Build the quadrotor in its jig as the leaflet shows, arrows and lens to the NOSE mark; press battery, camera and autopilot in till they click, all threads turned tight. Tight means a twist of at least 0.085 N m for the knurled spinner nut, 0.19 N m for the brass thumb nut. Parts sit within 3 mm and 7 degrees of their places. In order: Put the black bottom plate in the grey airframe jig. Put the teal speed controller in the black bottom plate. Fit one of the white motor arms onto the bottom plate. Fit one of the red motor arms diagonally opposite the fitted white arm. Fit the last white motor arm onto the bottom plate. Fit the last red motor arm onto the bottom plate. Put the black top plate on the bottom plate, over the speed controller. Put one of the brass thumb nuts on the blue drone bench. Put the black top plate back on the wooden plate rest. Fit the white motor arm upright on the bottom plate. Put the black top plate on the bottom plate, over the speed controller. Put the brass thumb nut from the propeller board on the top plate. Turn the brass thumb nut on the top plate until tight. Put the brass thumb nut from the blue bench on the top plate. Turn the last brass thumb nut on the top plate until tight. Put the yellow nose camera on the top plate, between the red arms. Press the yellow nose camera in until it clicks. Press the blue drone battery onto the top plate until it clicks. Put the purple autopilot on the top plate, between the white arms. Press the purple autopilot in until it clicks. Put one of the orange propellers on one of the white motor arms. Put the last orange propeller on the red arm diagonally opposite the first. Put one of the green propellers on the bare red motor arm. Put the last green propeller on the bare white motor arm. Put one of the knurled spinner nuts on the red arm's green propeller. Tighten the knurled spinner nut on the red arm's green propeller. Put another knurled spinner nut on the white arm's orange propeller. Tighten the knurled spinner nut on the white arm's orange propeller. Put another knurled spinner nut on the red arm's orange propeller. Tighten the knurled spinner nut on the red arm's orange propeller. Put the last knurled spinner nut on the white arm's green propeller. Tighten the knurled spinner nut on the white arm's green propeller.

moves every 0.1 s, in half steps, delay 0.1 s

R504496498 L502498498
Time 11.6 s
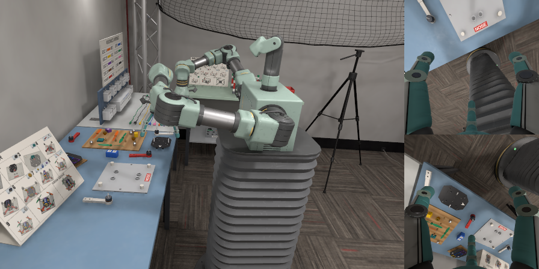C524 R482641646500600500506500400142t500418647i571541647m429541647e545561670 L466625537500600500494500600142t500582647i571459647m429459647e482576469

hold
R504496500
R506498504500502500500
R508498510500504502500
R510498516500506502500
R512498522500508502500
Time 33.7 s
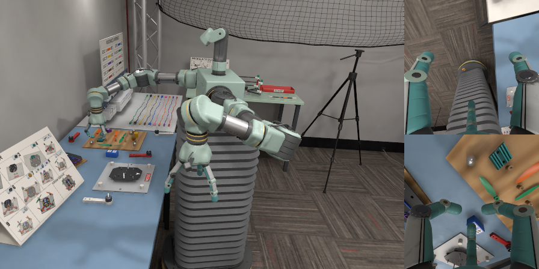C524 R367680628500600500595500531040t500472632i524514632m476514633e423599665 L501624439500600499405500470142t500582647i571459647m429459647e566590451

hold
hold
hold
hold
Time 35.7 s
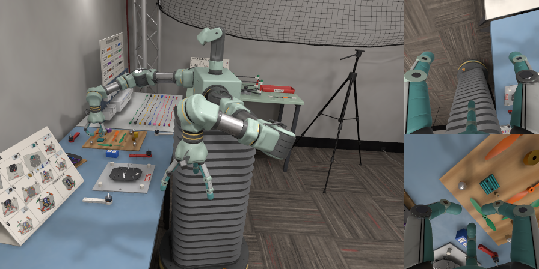C524 R363683641500600500591500542040t500472632i524514632m476514633e424602671 L500625440500600500405500470142t500582647i571459647m429459647e565590452

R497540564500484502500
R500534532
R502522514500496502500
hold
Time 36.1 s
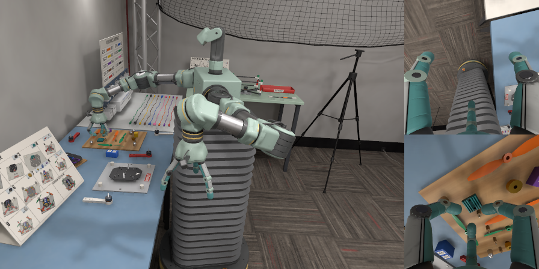C524 R362690654500600500585500552040t500472632i524514632m476514633e425606674 L500625440500600500405500470142t500582647i571459647m429459647e565590452

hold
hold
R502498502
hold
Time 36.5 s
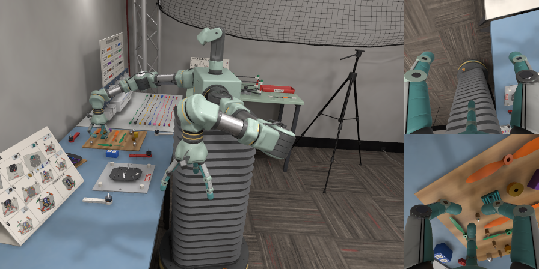C524 R362691654500600500585500552040t500472632i524514632m476514633e425607674 L500625440500600500405500470142t500582647i571459647m429459647e565590452

hold
R504494508500484500500
R504492514500464500500
R508486526500438500500
R510484534500416500500
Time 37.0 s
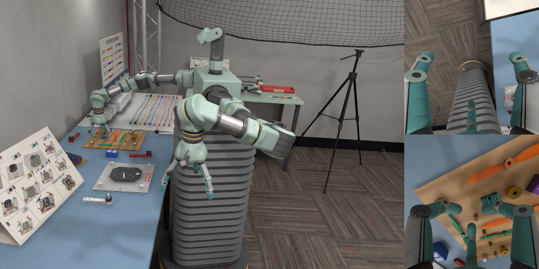C524 R362691655500600500577500564040t500472632i524514632m476514633e426606675 L500625440500600500405500470142t500582647i571459647m429459647e565590452

R512484542500400500500
R512484542500394498500
R510488542500398498500
R508492534500410498500
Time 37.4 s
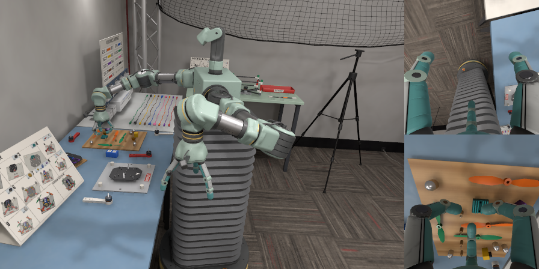C524 R364689661500600500540500592040t500472632i524514632m476514633e427604678 L500625440500600500405500470142t500582647i571459647m429459647e565590452

R508504526500434500500
R506514518500456500500
R506516510
R504512506
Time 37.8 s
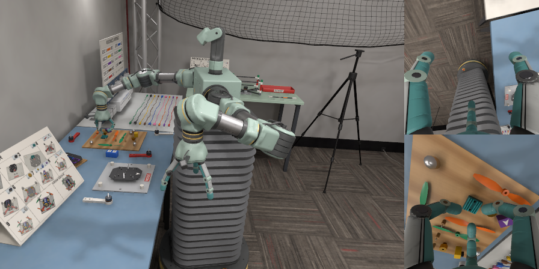C524 R364690665500600501503499600040t500472632i524514632m476514633e428605680 L500625440500600500405500470142t500582647i571459647m429459647e565590452

R502506502
hold
hold
hold
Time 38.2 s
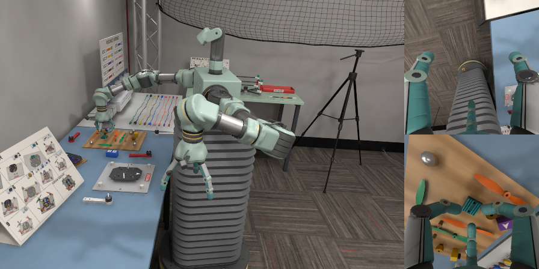C524 R364691665500600501502499600040t500472632i524514632m476514633e428605680 L500625440500600500405500470142t500582647i571459647m429459647e565590452

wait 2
R504522502498500500500
R504544502
R504548502
R502534502
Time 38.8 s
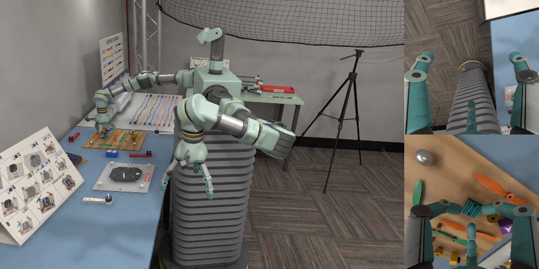C524 R364696665501600500502500600040t500472632i524514632m476514633e428609678 L500625440500600500405500470142t500582647i571459647m429459647e565590452

hold
hold
Ri502500502m501500500
hold
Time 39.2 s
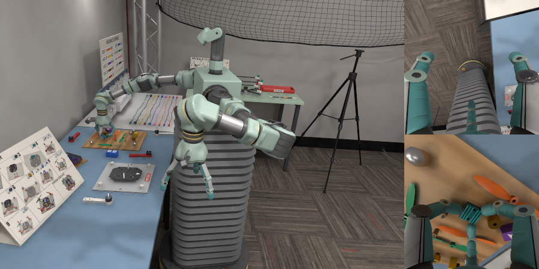C524 R364697665500600500502500600040t500472632i523514631m475514633e428610677 L500625440500600500405500470142t500582647i571459647m429459647e565590452

Ri502500503
hold
Rt500505500i498498502
R504502502
R504500502i498498502
Rt500500501i502501502m501500500
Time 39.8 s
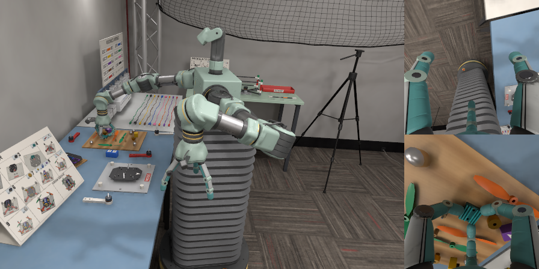C524 R364697665500600500502500600037t500476632i522513631m474514633e428610677 L500625440500600500405500470142t500582647i571459647m429459647e565590452

R506498502t500500499i499499500m504498498
Rt500501498i497498499m506497497
hold
hold
R504484500
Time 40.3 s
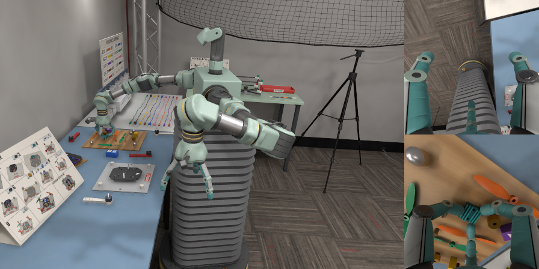C524 R364697665500600500502500600036t500475632i522512631m475513633e428610678 L500625440500600500405500470142t500582647i571459647m429459647e565590452

R506472496m505499498
R512458482500508500500
R524452462500518502500
R543452430500532500500
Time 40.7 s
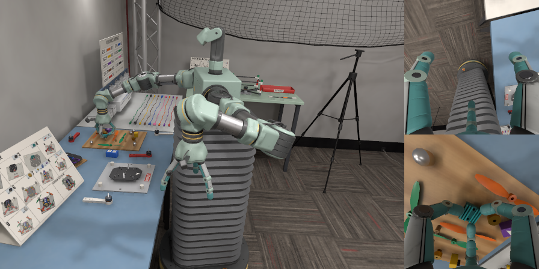C524 R365695664500600500503500600036t500476632i523512632m475513633e428608679 L500625440500600500405500470142t500582647i571459647m429459647e565590452

R559454401500544500500
R571460377498552500500t500501500i495498498
R578466365500558500500
R580470359500562500500
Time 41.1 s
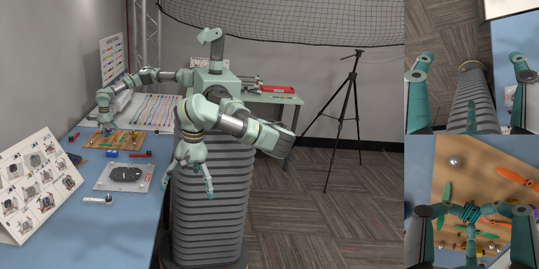C524 R372688651500600500522500597036t500476632i523512632m475513633e429601683 L500625440500600500405500470142t500582647i571459647m429459647e565590452

R582474357500564500500
R582476357498564500500
R582480357498564500500
R582484355498564498500
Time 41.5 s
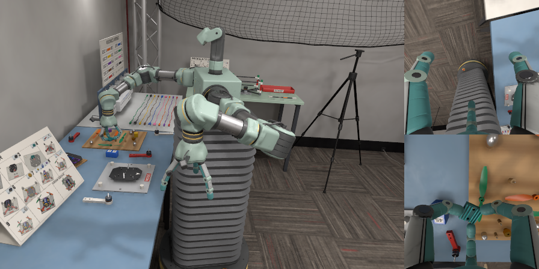C524 R384684629499600500553500585036t500476632i523512632m475513633e427599679 L500625440500600500405500470142t500582647i571459647m429459647e565590452

R584488355500564498500
R584490355500564498500i495498497
R584490357500564500500
R582494357498562500500
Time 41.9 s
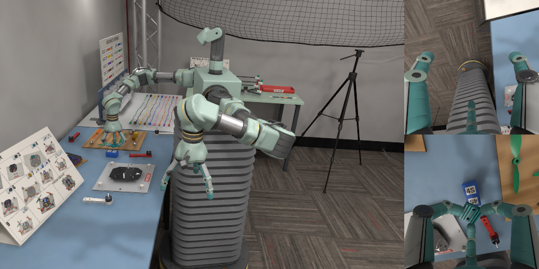C524 R398682604500600500581500559036t500476632i523512632m475513633e422601664 L500625440500600500405500470142t500582647i571459647m429459647e565590452

R582498357498562500500
R582502357498564500500
R582506357500564500500
R578514365500560500500
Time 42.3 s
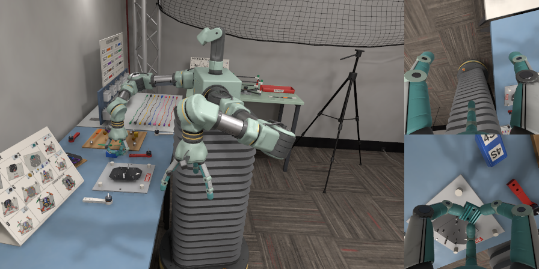C524 R410682581500600500596500529036t500476632i522512632m475513633e420606646 L500625440500600500405500470142t500582647i571459647m429459647e565590452

R571524379500554500500
R555534409498540500500
R537540440498528500500
R518532470i495499497
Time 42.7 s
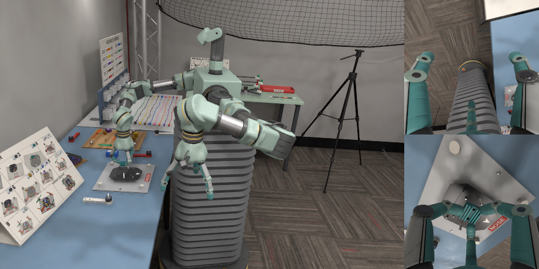C524 R421686562500600500600500502036t500476632i522512632m475513633e422613631 L500625439500600500405500470142t500582647i571459647m429459647e565590452

R508522488
hold
hold
hold
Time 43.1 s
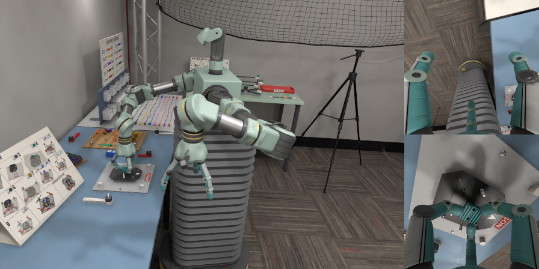C524 R422690560500600500600500497036t500476632i522512631m475513633e423616629 L500625440500600500405500470142t500582647i571459647m429459647e565590452

R502498502
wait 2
R502498504
R500500504500502500500
R500502504
R500504504
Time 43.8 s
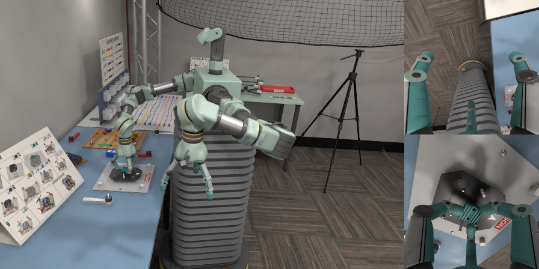C524 R422690560500600500600500497036t500476632i522512631m475513633e423616629 L500625440500600500405500470142t500582647i571459647m429459647e565590452

R500504502
R502506502
R502506502
R502508502
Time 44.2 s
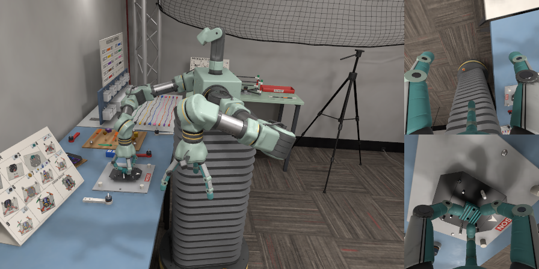C524 R422691560500600500600500497036t500476632i522512631m475513633e423617629 L500625440500600500405500470142t500582647i571459647m429459647e565590452

R502510502
R502510502t500501500i494499498
R502508502
hold
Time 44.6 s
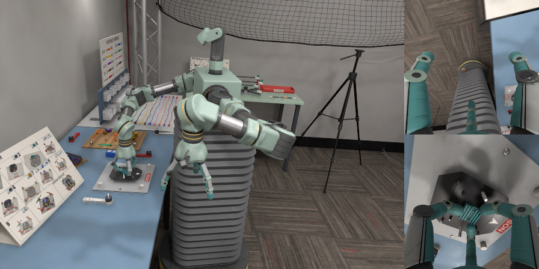C524 R422693560500600500600500497036t500476632i522512631m475513633e424618629 L500625440500600500405500470142t500582647i571459647m429459647e565590452

R502498502
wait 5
Ri496499499m504499499
Ri498500500m502500500
Rt500499500i501500500m499500500
Rt500498500i502501500m498501500
Rt500496500i503502500m497502500
Rt500496500i504502500
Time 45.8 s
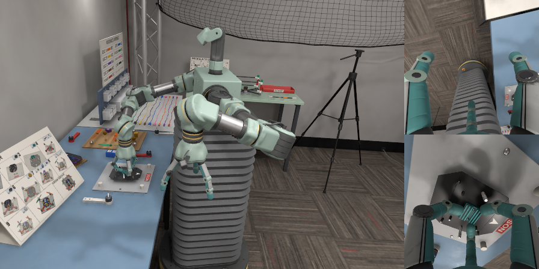C524 R422693560500600500600500497038t500474632i523512631m474513633e424618629 L500625440500600500405500470142t500582647i571459647m429459647e565590452

Ri503502501
Rt500497500m500501500
Ri501501501
Ri501501501
Rt500499500i501501501
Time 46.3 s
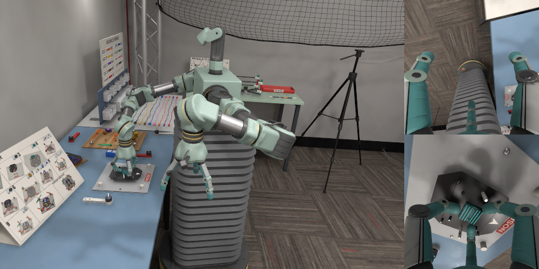C524 R422693560500600500600500497046t500469632i527515632m472515633e424618629 L500625440500600500405500470142t500582647i571459647m429459647e565590452

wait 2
Ri500501500
R502494502
R502484502
R502472502
R500472502
hold
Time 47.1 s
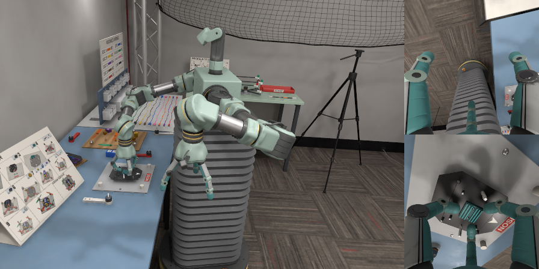C524 R422692560500600500600500497047t500469632i527516633m472515633e423617629 L500625440500600500405500470142t500582647i571459647m429459647e565590452

hold
hold
hold
Rt500498501i502501501m499501501
Rt500489509i510506509m491506509
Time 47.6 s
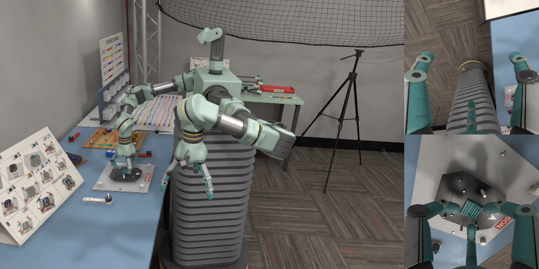C524 R422690560500600500600500497047t500468633i527516633m472515633e423616629 L500625440500600500405500470142t500582647i571459647m429459647e565590452

Rt500474515i525514515m475515515
Rt500463513i533519513m467519513
Rt500465505i529517505m471517505
Rt500477500i519511500m481511499
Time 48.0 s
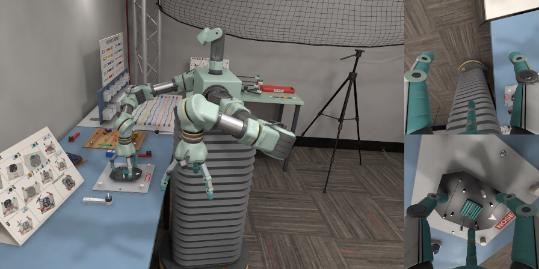C524 R422690560500600500600500497123t500431648i560535648m440535649e423616629 L500625440500600500405500470142t500582647i571459647m429459647e565590452

Rt500487498i511506498m489506498
hold
hold
hold
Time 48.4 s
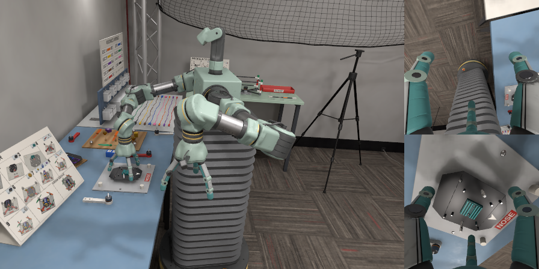C524 R422690560500600500600500497142t500418647i570541647m429541647e423616629 L500625440500600500405500470142t500582647i571459647m429459647e565590452

R502484504t500511500i493496500m507496500
R504474510t500513500i489494500m511494500
R506462522500498500500t500511500i490494500m510495500
R508462540500494500500t500507500i491495500m509495500
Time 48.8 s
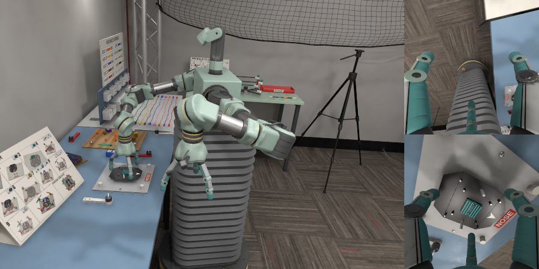C524 R422687561500600500600500497124t500430647i560535647m439535647e422614630 L500625440500600500405500470142t500582647i571459647m429459647e565590452

R511462564500490500500t500506500i490494500m510495500
R513464588500488500500t500505500i490494500m510495500
R517468604500486500500t500506500i490494500m509495500
R519472614500484500500t500507500i490494500m509494500
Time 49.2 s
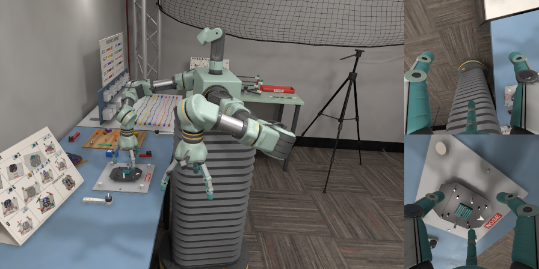C524 R424682572500600500600500502102t500438647i549528647m450529647e420609641 L500625440500600500405500470142t500582647i571459647m429459647e565590452

R521476618500482500500t500507500i490494500m510494500
R521480620502482500500t500508500i490494500m510494500
R521480620502484500500t500508500i490494500m510494500
R521484622502484500500t500509500i489494500m510494500
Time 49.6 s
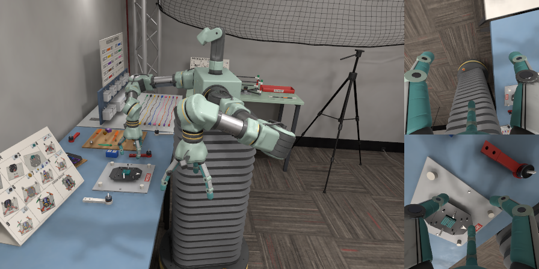C524 R426679588499600500599501511081t500446647i539522647m460523647e421607655 L500625440500600500405500470142t500582647i571459647m429459647e565590452

R521486622500484500500t500508500i489494500m511494500
R521486622500482500500t500511500i489494500m511494500
R521488622500482498500t500512500i495497500m506496500
R521490622500482498500t500512500i496498500m505497500
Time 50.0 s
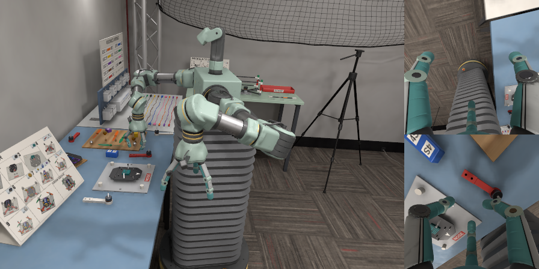C524 R429676609499600500598501521051t500460647i525515647m473516647e426602677 L500625440500600500405500470142t500582647i571459647m429459647e565590452

R521492622500482498500t500513500m504498500
R521492622500482500500t500503499i494497498m506497498
R521492622502482500500t500503500i499499500m502499500
R521492622502484500500t500503500
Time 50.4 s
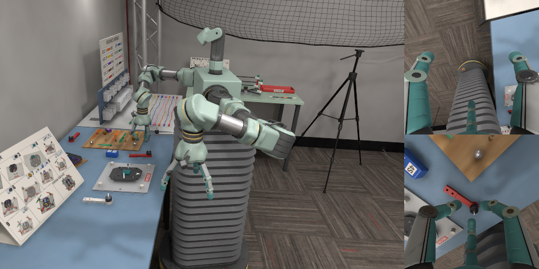C524 R432676625500600499596500529039t500469647i522513646m478513646e433600691 L500625440500600500405500470142t500582647i571459647m429459647e565590452

R521494622502484500500
R521496622500484500500
R521498622500482500500
R521498622500482500500
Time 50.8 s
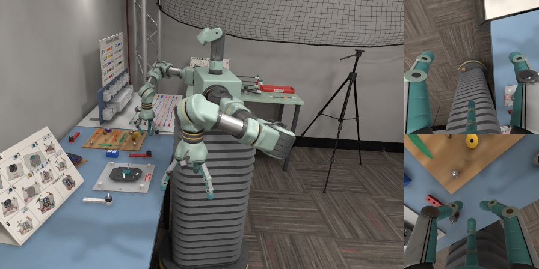C524 R435675646500600500592500539038t500473647i523513647m477513647e451596712 L500625440500600500405500470142t500582647i571459647m429459647e565590452

R521500622500482500500
R521502620500482500500
R521504620500484500500
R521504620500484500500
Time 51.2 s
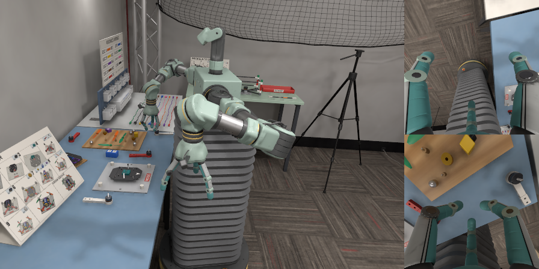C524 R438675663500600500589500546038t500473647i523513647m477513647e464595722 L500625440500600500405500470142t500582647i571459647m429459647e565590452

R521508620500484500500
R521510616502482500500
R519516604502484500500
R515520586502488500500
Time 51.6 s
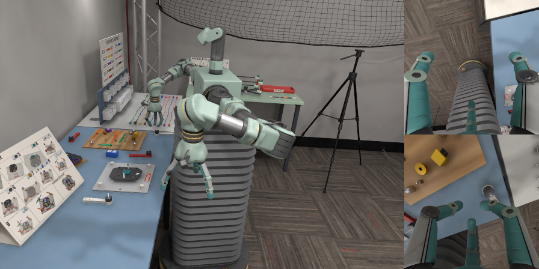C524 R441677683500600500584500555038t500473647i523513647m477513647e486595731 L500625440500600500405500470142t500582647i571459647m429459647e565590452

R509524560500492500500
R506528538
R504524520
R504516508
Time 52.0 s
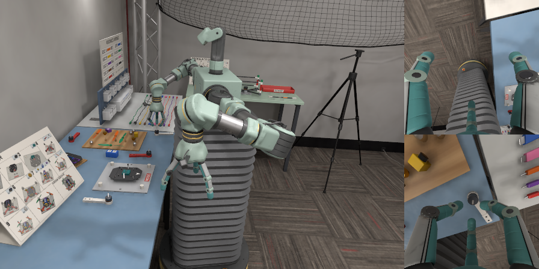C524 R442681690500600500582500558038t500473647i523513647m477513647e491595732 L500625440500600500405500470142t500582647i571459647m429459647e564590452

hold
hold
hold
hold
hold
